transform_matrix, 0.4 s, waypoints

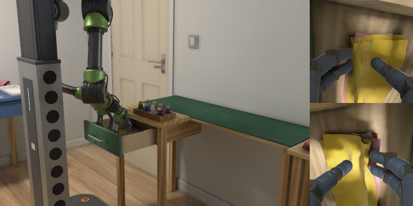R 302 -83 707, 14 0 -99, -99 3 -14, 25, tips 0 -22 145, 12 20 147, -12 20 146. L 297 88 708, 14 0 -99, 99 7 14, 25, tips 0 22 145, 12 -20 146, -12 -20 146. Base. Camera -716 -1579 1337, 62 75 -24, 77 -64 0
right matrix: -0.026 -0.989 0.144 0.302 -1.000 0.027 0.003 -0.083 -0.007 -0.143 -0.990 0.707; gripper: 0.025; thumb: 0.000 -0.022 0.145; index: 0.012 0.020 0.147; middle: -0.012 0.020 0.146
left matrix: -0.071 0.987 0.141 0.297 0.997 0.072 0.000 0.088 -0.011 0.141 -0.990 0.708; gripper: 0.025; thumb: 0.000 0.022 0.145; index: 0.012 -0.020 0.146; middle: -0.012 -0.020 0.146
base: 0.000 0.000 0.000

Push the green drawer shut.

right matrix: -0.027 -0.997 0.070 0.290 -1.000 0.027 -0.001 -0.083 -0.001 -0.070 -0.998 0.708; gripper: 0.029; thumb: 0.000 -0.024 0.146; index: 0.012 0.022 0.147; middle: -0.012 0.022 0.147
left matrix: -0.071 0.995 0.073 0.288 0.997 0.071 0.002 0.089 -0.004 0.073 -0.997 0.709; gripper: 0.029; thumb: 0.000 0.024 0.146; index: 0.012 -0.022 0.147; middle: -0.012 -0.023 0.147
